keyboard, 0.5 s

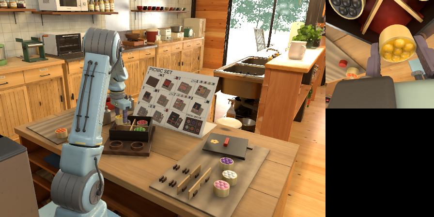R -190 448 1070, 0 100 -1, 65 -1 -76, 49. Base. Camera 563, 1 36 93, 100 -2 0

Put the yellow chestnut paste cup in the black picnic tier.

> a2 f8 w2 x3
